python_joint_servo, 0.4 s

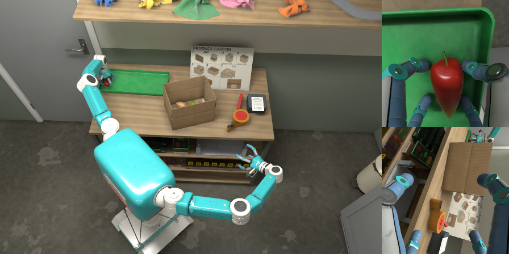R joints 81 77 -84 70 -8 80 128, 519 -319 166, -1 93 -37, 69 28 67, 110, tips 0 -62 123, 62 0 123, 0 62 123, -62 0 124. L joints 90 101 -126 55 -50 69 134, 306 777 21, 0 0 -100, -100 7 0, 62, tips 0 38 123, 38 0 123, 0 -38 123, -38 0 123. Torso joints 361. Base. Camera -206 -681 1642, 36 40 -84, 74 -67 0
right.servo_j([1.413, 1.348, -1.460, 1.214, -0.136, 1.396, 2.242])
right.gripper.move(0.110)
right.move_thumb(0.000, -0.062, 0.123)
right.move_index(0.062, 0.000, 0.123)
right.move_middle(0.000, 0.062, 0.123)
right.move_ring(-0.062, 0.000, 0.124)
left.servo_j([1.575, 1.766, -2.201, 0.955, -0.878, 1.211, 2.343])
left.gripper.move(0.062)
left.move_thumb(0.000, 0.038, 0.123)
left.move_index(0.038, 0.000, 0.123)
left.move_middle(0.000, -0.038, 0.123)
left.move_ring(-0.038, 0.000, 0.123)
torso.move(0.361)
base.move(0.000, 0.000, 0.000)

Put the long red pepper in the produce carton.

right.gripper.move(0.111)
left.gripper.move(0.049)
left.move_thumb(0.000, 0.032, 0.123)
left.move_index(0.030, 0.000, 0.123)
left.move_middle(0.000, -0.031, 0.123)
left.move_ring(-0.031, 0.000, 0.123)
